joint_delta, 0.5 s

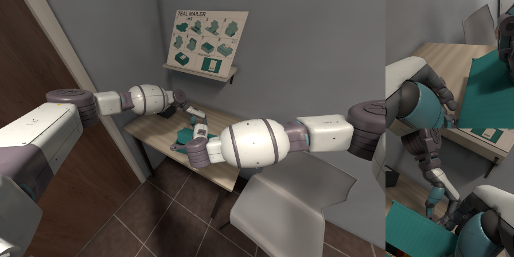R joints 111 17 -114 119 15 -87 118, 650 133 908, 39 12 -91, 92 2 39, 48, tips 21 23 153, 29 91 155, 6 92 155. L joints 101 43 -95 75 123 -50 -41, 788 165 838, -23 -15 -96, -50 87 -2, 8, tips 21 -44 153, 30 -72 154, 6 -72 155. Torso joints 463. Base. Head 18 44. Camera 203 25 1426, 69 22 -69, 30 -95 0

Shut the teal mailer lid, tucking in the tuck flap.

R501504510486560542482485t500505499i501500500m501498500 L500500500499501499499501t500500500i500500500m500500500 B500500500
